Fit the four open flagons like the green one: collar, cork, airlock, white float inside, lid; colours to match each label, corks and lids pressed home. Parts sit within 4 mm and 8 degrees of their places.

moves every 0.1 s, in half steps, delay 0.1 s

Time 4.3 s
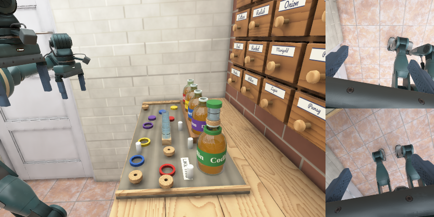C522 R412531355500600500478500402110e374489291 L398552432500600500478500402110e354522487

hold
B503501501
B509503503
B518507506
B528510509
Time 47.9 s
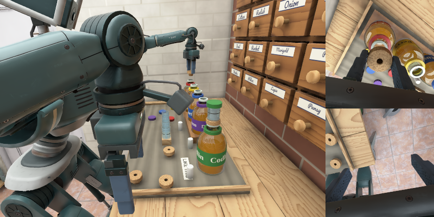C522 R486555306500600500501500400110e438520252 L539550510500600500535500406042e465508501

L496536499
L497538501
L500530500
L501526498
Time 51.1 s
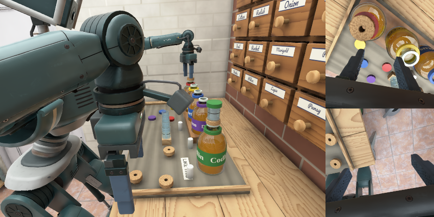C522 R486555306500600500501500400110e438520252 L531554492501600500538500407055e458509507

L459516397499492502500e491494503
L460518395497492501500e496492499
L460520395497492501500e502494497
L460520398497494501500e510494492
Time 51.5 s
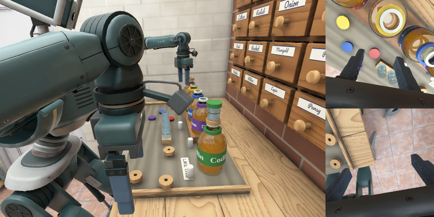C522 R486555306500600500501500400110e438520252 L521557470500600501543501410055e456508507

L460522398497494501500
L459522397497492501503
L459524400499492502500
L460524398500494500500
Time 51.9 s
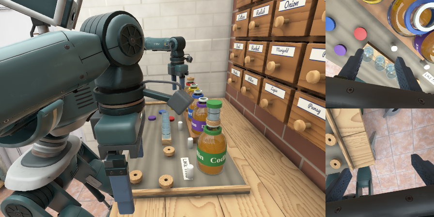C522 R486555306500600500501500400110e438520252 L512562449500600500548500412058e461506504

L460526398498494499500e541484465
L461524401497492501500e544480457
L460526403499492502500e548482450
L460528403499494502500e551486443
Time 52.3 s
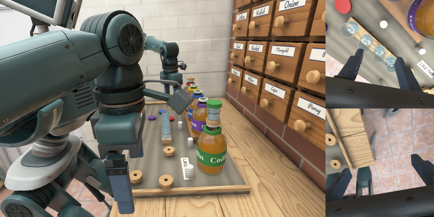C522 R486555306500600500501500400110e438520252 L504568428500600501553501415058e471502494

L459528400497494501500e552488434
L459528400498492499500
L461528401498492499500
L460530403499494502500
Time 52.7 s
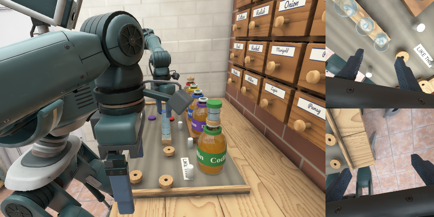C522 R486555306500600500501500400110e438520252 L495574407500600500557500418058e482500478

L460532403499494502500e545498405
L460532403498492499500
L460532403498492499500
L461534404500494500500
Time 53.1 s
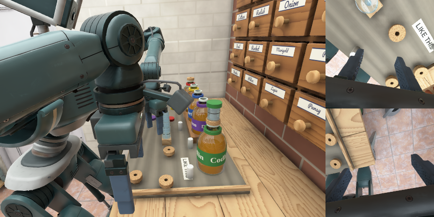C522 R486555306500600500501500400110e438520252 L486581386500600501561500421058e491501456

L461534404499494502500
L462536407497494501500e509514397
L462536409498494499500e502518397
L466534419e497522408
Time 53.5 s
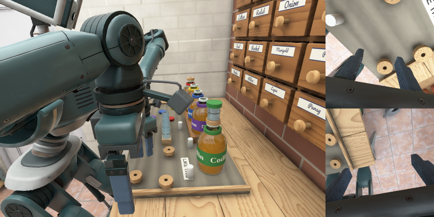C522 R486555306500600500501500400110e438520252 L477589366500600501565500424058e493505433

L474524439
L486516464
L493508481
hold
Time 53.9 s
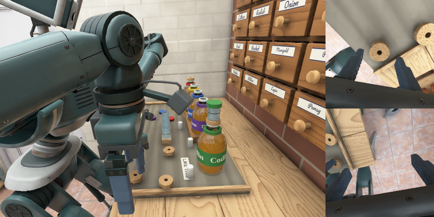C522 R486555306500600500501500400110e438520252 L473593357500600501565500424058e492508423

hold
hold
L499514502
L500530500
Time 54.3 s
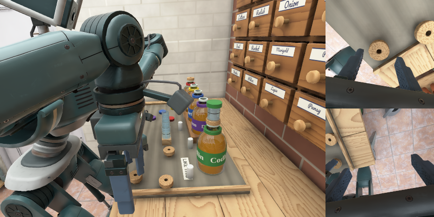C522 R486555306500600500501500400110e438520252 L473594357500600500565500424058e492509423

L500538500
L500534500
L497528501
L500524500
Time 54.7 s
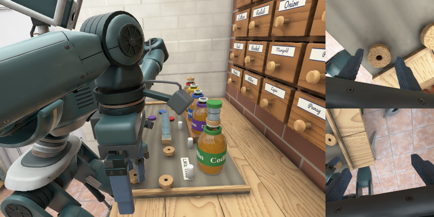C522 R486555306500600500501500400110e438520252 L473601357500600500565500424058e493513421

L500514500
hold
hold
L500500500500500500480
hold
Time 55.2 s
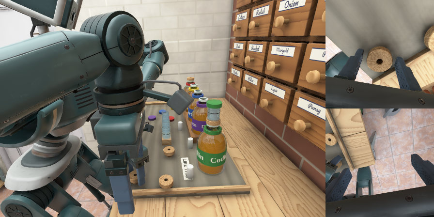C522 R486555306500600500501500400110e438520252 L473603357500600500565500424058e493514421

hold
hold
hold
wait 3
L503480502
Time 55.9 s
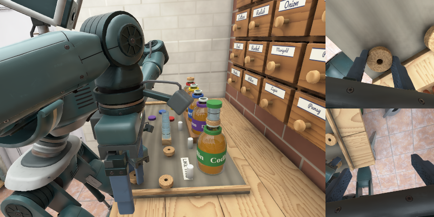C522 R486555306500600500501500400110e438520252 L473603357500600500565500424043e493514421

L507460507500500500504
L523444523500502500500
L542438541500506500500
L555434554500512500500
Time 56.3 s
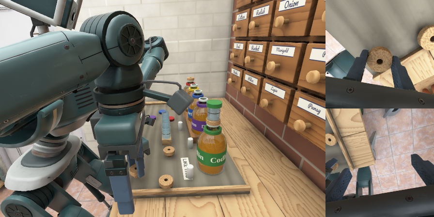C522 R486555306500600500501500400110e438520252 L477594360500600500564500423043e493508429

L560436562500518500490
L564440565502522501500
L564442565502522501500
L566444566501522498500
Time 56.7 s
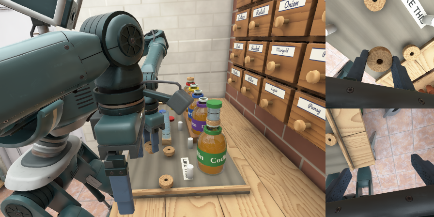C522 R486555306500600500501500400110e438520252 L490580373500600500553500415042e493503447

L568446568501522498500
L568448568502522501500
L568450568502522501500e483488554
L568452568501524498500
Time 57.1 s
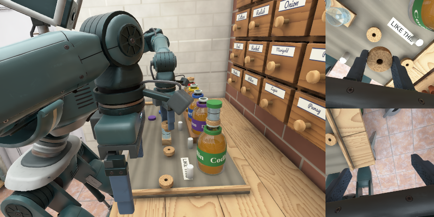C522 R486555306500600500501500400110e438520252 L504568387499600500538500408042e490501461

L568452570501524498500
L568454570501524498500
L570456571501524498500
L572460573503524499500
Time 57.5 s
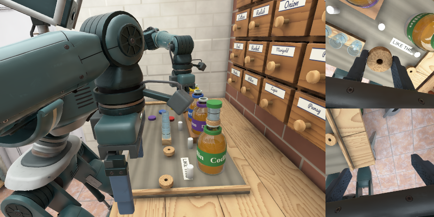C522 R486555306500600500501500400110e438520252 L519558402500600500522500402042e486501471

L572462573502524501500
L568470570500522500500
L563478564501518498500
L547490549501512498500
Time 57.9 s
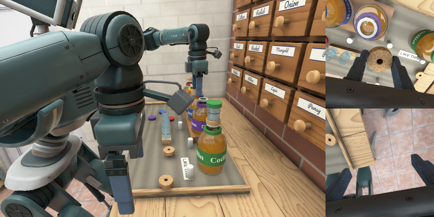C522 R486555306500600500501500400110e438520252 L534551417500600499505499400042e485502474

L530498530
L514502515
hold
hold
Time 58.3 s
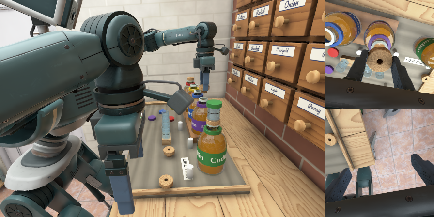C522 R486555306500600500501500400110e438520252 L539550422500600500502500400042e486503474

hold
hold
hold
L498498499
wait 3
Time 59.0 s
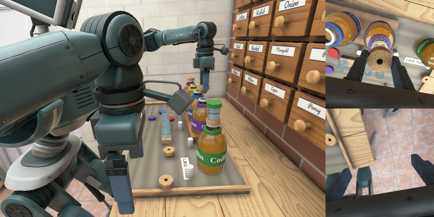C522 R486555306500600500501500400110e438520252 L539550422500600500502500400042e485503474

L498520499
L497536498
L498538499e499506504
L500530500e502504501
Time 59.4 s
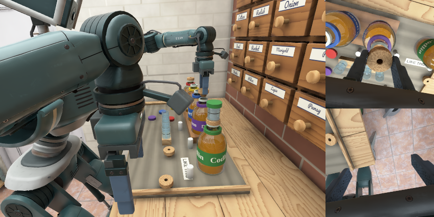C522 R486555306500600500501500400110e438520252 L539556422500600500502500400042e486504475

L500526500
L499526502
L498518499
hold
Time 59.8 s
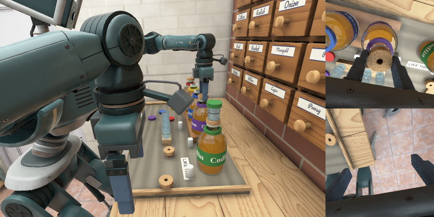C522 R486555306500600500501500400110e438520252 L539560422500600500502500400042e486506476

hold
L498514499
L498524499
L498532499
L498538499
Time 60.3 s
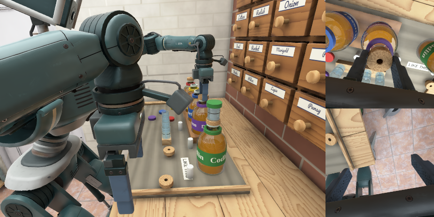C522 R486555306500600500501500400110e438520252 L539561422502600500502500400042e486507476

L498538499
L498532499
L498526499501498503500
hold
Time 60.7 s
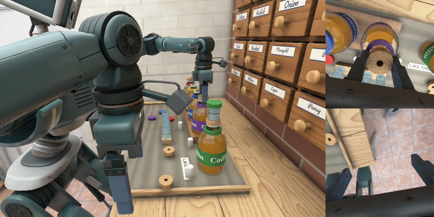C522 R486555306500600500501500400110e438520252 L539562422502600500501500400041e486507476

hold
L498512499
L498502499501500503514
L498500499
hold
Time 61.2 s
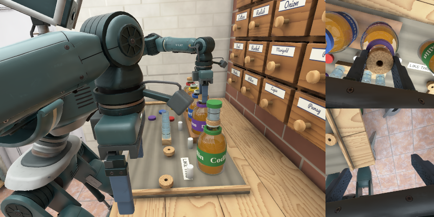C522 R486555306500600500501500400110e438520252 L539563422500600500501500400052e486507476

hold
L500494500
L503478499
L499460497500498500500
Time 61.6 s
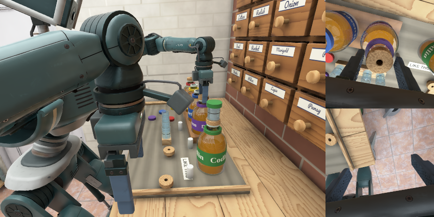C522 R486555306500600500501500400110e438520252 L539561422500600500501500400055e486507476

L490450483500496500500
L482452466500492500500
L475464452500480500500
L469482443500468500500
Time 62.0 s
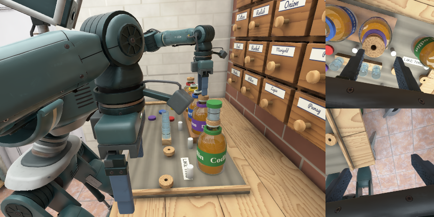C522 R486555306500600500501500400110e438520252 L535551416500600500509500400055e486502472

L467496442500462500500e505480472
L469502443499462502503e503480471
L469506443497462501500e505486472
L469508443498462499500
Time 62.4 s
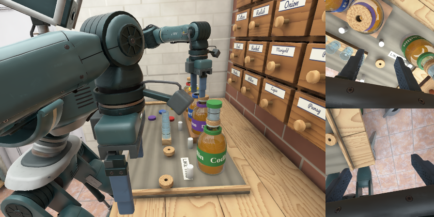C522 R486555306500600500501500400110e438520252 L528551404500600500536500407058e487498466

L469512445500462500500
L469516445500462500500
L469520445499462502500
L468522444497462501500
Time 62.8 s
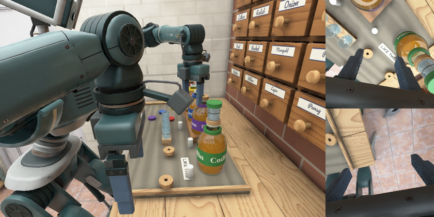C522 R486555306500600500501500400110e438520252 L521555391500600500563500423058e489497459

L468526444498462499500
L469528443500462500500
L470530444500462500500e504494455
L469536445500462500500
